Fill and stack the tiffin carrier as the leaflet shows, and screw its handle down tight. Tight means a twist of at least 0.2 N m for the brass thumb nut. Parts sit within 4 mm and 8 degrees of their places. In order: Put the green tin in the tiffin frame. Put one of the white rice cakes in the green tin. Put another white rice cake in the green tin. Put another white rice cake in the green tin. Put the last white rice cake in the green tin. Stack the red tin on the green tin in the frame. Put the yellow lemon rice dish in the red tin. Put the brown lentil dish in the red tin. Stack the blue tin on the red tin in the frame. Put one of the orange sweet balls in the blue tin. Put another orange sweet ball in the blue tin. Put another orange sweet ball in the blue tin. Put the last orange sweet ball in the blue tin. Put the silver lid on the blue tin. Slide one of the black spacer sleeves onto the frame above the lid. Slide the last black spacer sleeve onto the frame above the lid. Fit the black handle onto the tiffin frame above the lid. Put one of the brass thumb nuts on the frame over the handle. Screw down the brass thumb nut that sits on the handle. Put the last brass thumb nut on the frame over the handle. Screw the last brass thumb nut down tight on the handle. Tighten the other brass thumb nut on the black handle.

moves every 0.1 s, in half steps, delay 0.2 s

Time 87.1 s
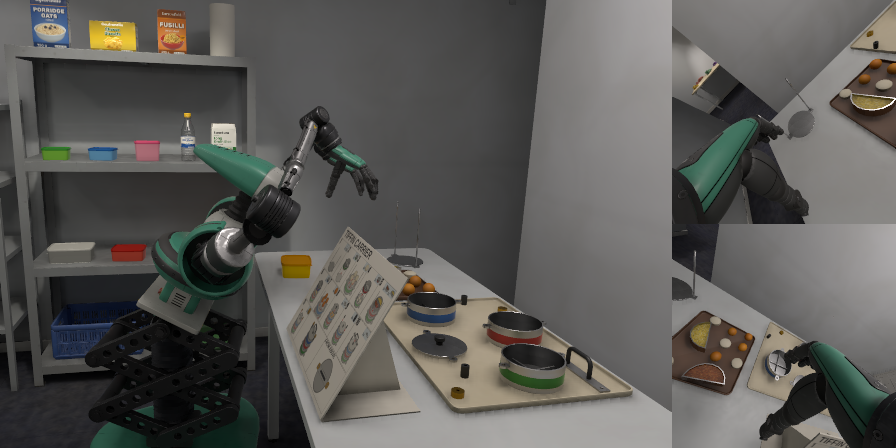C512 R514560623500600500600500504096t515488623i521606624m504606625r487607622l472604602e468560555 L512577740500600500400500496096t515512623i521394624m504394625r487393622l472396602e438586777

hold
R496492501e509502503 L498492500
R492474499500500498500e520500509 L494474499500500498500e508490499
R492456499e525490514 L492456499e513480496
R494446499500500498500e521478519 L492446499502500498500e515468493
R496444501e517472519 L496442501e513460492
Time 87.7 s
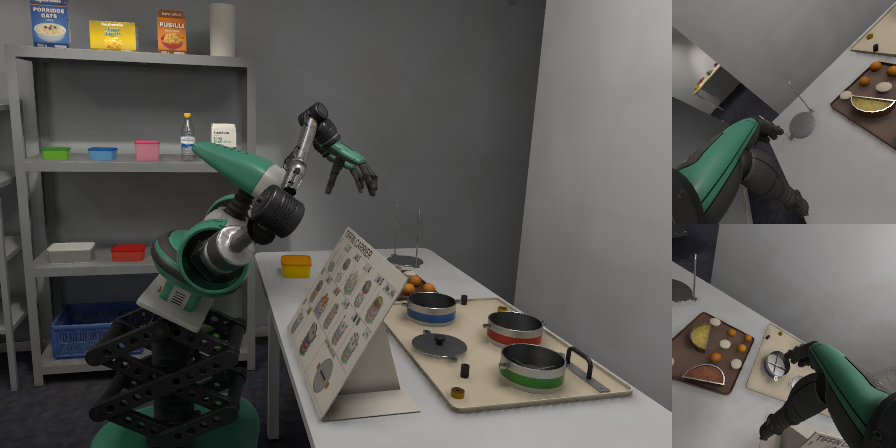C512 R513554623501600500600499504096t515488623i521606624m504606625r487607622l472604602e471559557 L511571739501600500400501496096t515512623i521394624m504394625r487393622l472396602e439583777

R498452500e508468513 L500450500e507458491
R502458500e497464507 L502458500e499458494
R502464500e494466503 L502464500e499462494
R502464500e495466505 L502464500e501466494
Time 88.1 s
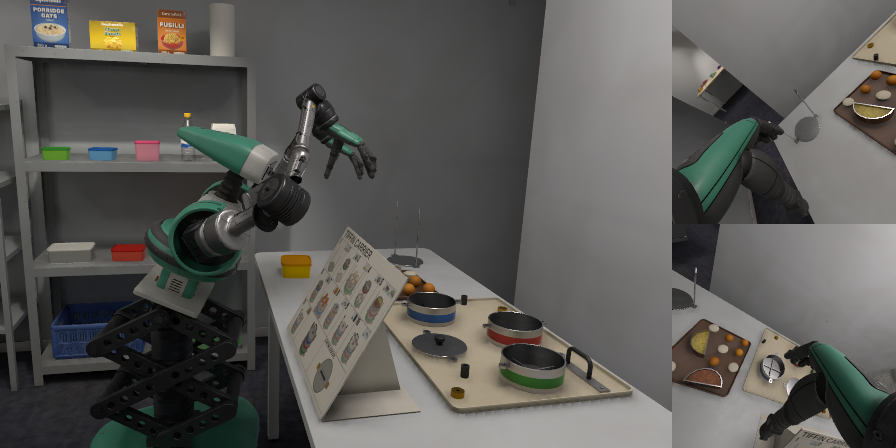C512 R512544623501600500600499504096t515488623i521606624m504606625r487607622l472604602e473553559 L511561739502600500400502496096t515512623i521394624m504394625r487393622l472396602e441577775

R504464501e495466505 L502464500500500502500e503468491
R506472501500500502500e494468501 L504470501e503470491
R506482499e493476497 L506482499500500502500e501480494
R506498499 L504498499e509500492
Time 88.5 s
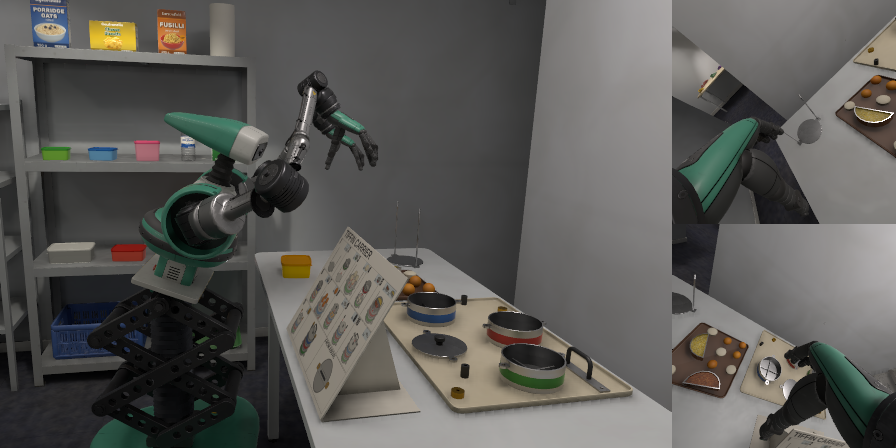C512 R513537623501600500600499504096t515488623i521606624m504606625r487607622l472604602e472546561 L511553739501600500400501496096t515512623i521394624m504394625r487393622l472396602e441569774

L504506499
hold
hold
R496494501500500500500
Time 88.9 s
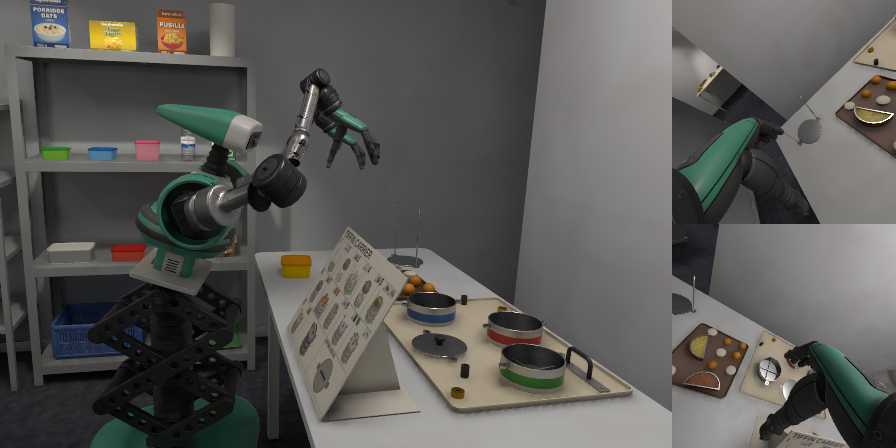C512 R514536623500600500600500504096t515488623i521606624m504606625r487607622l472604602e471543560 L512553739500600500400500496096t515512623i521394624m504394625r487393622l472396602e442567772

hold
B503497495
B508492487
B513487478
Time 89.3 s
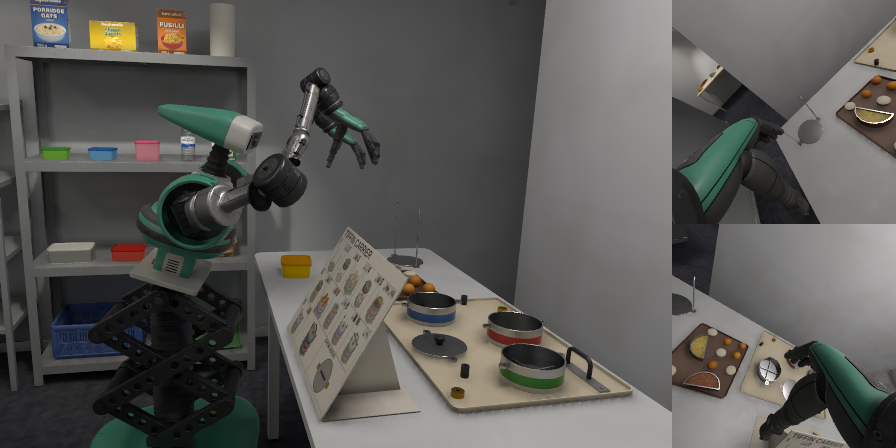C512 R513536622500600500600500504096t515488623i521606624m504606625r487607622l472604602e471543559 L513553739501600500400501497096t515512623i521394624m504394625r487393622l472396602e443567772

B518481469
B522476461
R501500494 B526472454
B529469448
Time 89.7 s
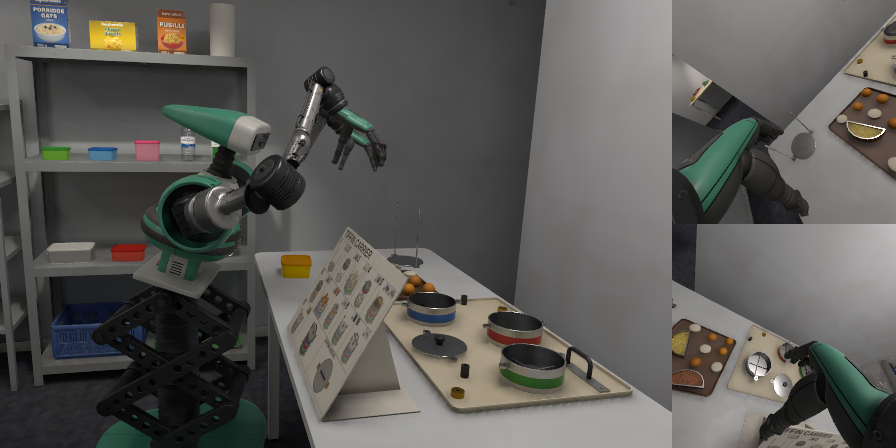C512 R518536608500600500600500497096t515488623i521606624m504606625r487607622l472604602e471543550 L525553724501600500400501504096t515512623i521394624m504394625r487393622l472396602e455567764

B532465443
B534463439
B536461437
B536460436
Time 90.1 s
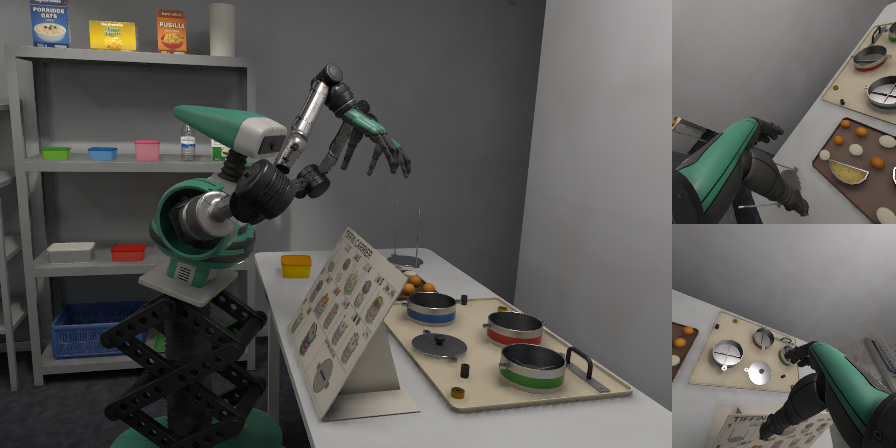C512 R522536574500600500598500481096t515488623i521606624m504606625r487607622l472604602e467543526 L548553688500600500402500520096t515512623i521394624m504394625r487393622l472396602e484567739

B536460436
B535462438
B533464441
B531466445
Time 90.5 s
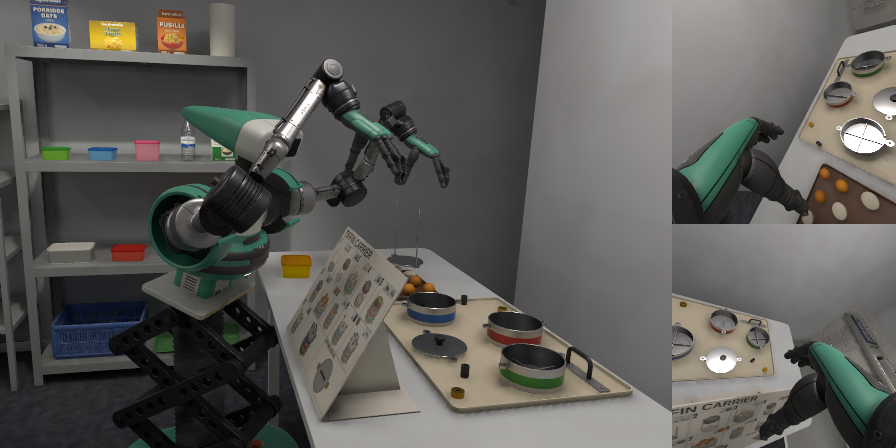C512 R521536532500600500593500463096t515488623i521606624m504606625r487607622l472604602e457543496 L568553639500600500407500538096t515512623i521394624m504394625r487393622l472396602e514567703

B528470450
B525474457
B521478464
B516483472
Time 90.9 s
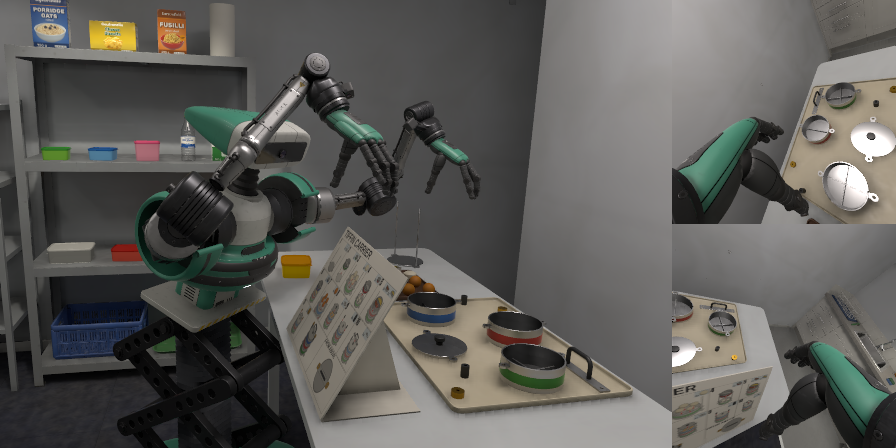C512 R513536499500600500586500448096t515488623i521606624m504606625r487607622l472604602e444543473 L577553597500600500415500552096t515512623i521394624m504394625r487393622l472396602e535567667

B511489481
B506494490
hold
hold
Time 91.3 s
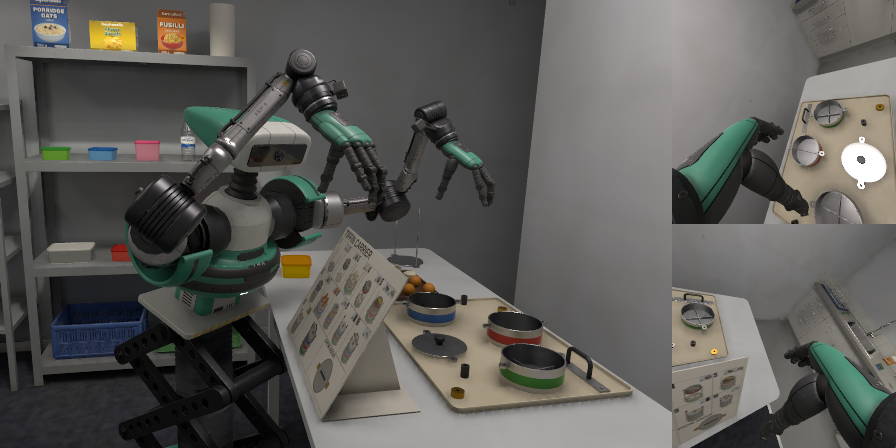C512 R508536484500600500582500442096t515488623i521606624m504606625r487607622l472604602e436543461 L578552577500600500419500558096t515512623i521394624m504394625r487393622l472396602e543567647

hold
hold
L501500494
L511504478e504492489
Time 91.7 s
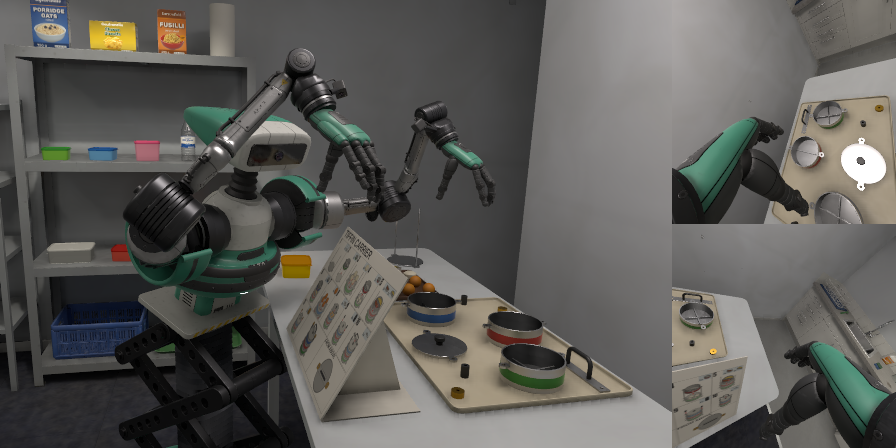C512 R508536484500600500581500442096t515488623i521606624m504606625r487607622l472604602e436543461 L578553577500600500419500558096t515512623i521394624m504394625r487393622l472396602e543567646

L521512458500502500500e507490483
L532534436500510500500
L538558423500520500500
L542574414500528500500
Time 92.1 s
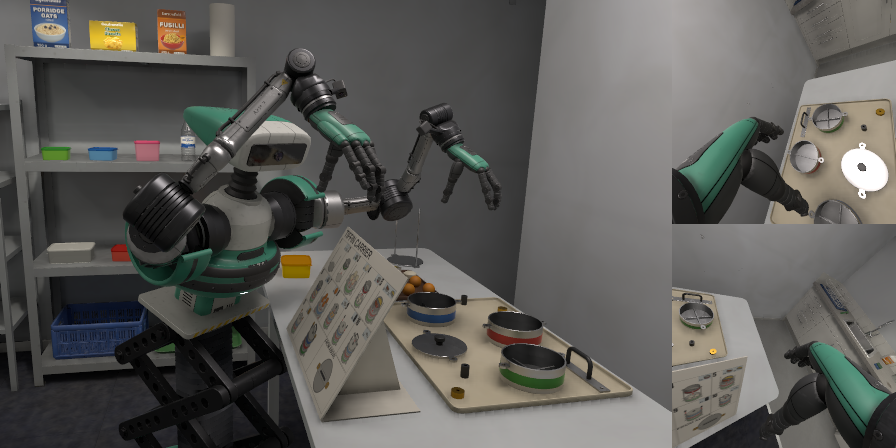C512 R508536484500600500582500442096t515488623i521606624m504606625r487607622l472604602e436543461 L581554571500600500420500560096t515512623i521394624m504394625r487393622l472396602e544566644

L542580414498532498500
L542584414498530498500
L543584416498526498500
L543586416500526500500
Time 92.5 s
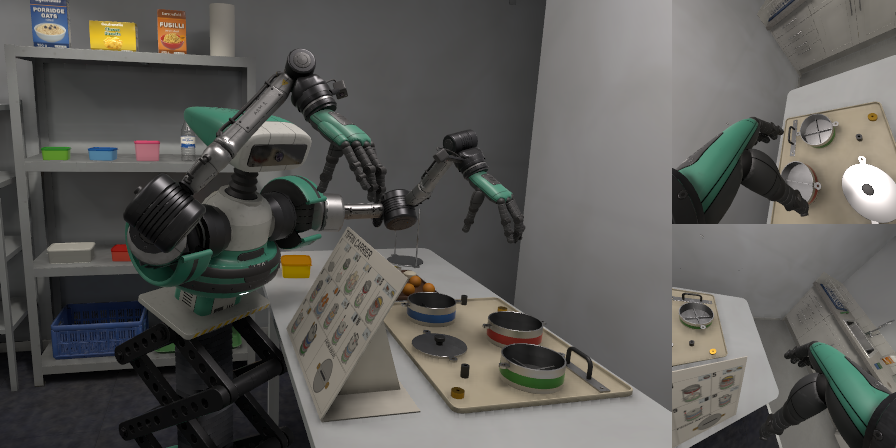C512 R508536484500600500582500442096t515488623i521606624m504606625r487607622l472604602e436543461 L590570553500600500434500575096t515512623i521394624m504394625r487393622l472396602e547571635

L541588416500528500500
L539590418498532498500
L538588423498532498500
L533586434498522498500
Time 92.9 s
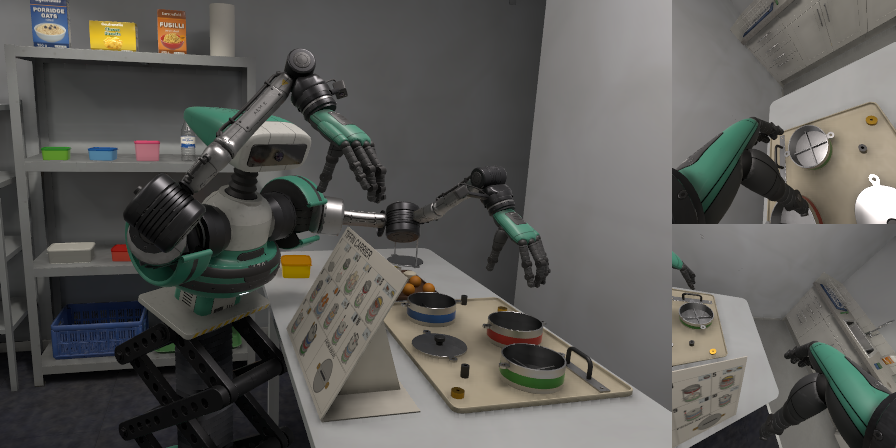C512 R508536484500600500582500442096t515488623i521606624m504606625r487607622l472604602e436543461 L599589534499600500450499587096t515512623i521394624m504394625r487393622l472396602e549578622

L527580443
L521572458
L515564471
L508552487
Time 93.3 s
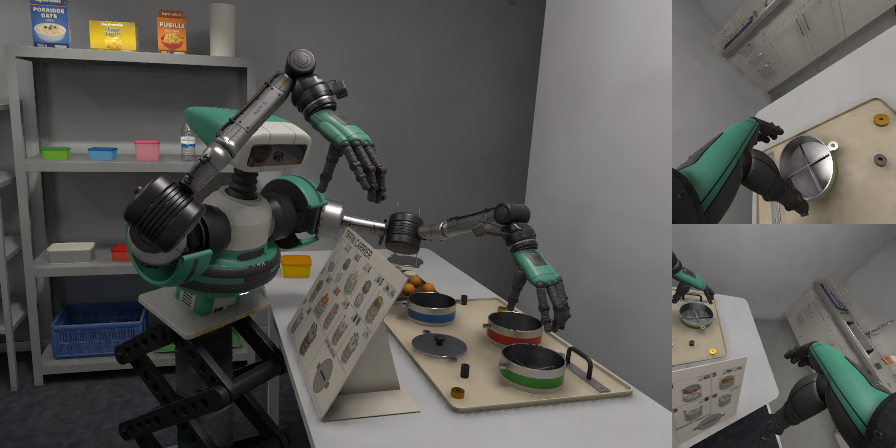C512 R508536484500600500582500442096t515488623i521606624m504606625r487607622l472604602e436543461 L606608520499600499462500592096t515512623i521394624m504394625r487393622l472396602e548583606

L503538495
L500520500
hold
hold
